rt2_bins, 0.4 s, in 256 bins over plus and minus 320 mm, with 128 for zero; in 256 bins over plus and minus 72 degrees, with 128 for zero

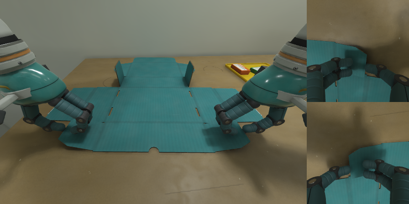R 354 -186 17, 0 13 -99, 1 99 13, 23, tips 0 -23 131, 12 18 131, -12 18 131. L 355 183 20, 0 -13 -99, 0 99 -13, 23, tips 0 22 131, 12 -18 130, -12 -18 130. Base. Head 0 40. Camera 193 0 235, 77 0 -64, 0 -100 0

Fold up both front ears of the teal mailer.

0 128 138 142 128 128 128 224 128 129 127 128 128 128 128 128 128 128 118 143 128 128 128 223 128 127 127 128 128 128 128 128 128 128 128 128 128 128
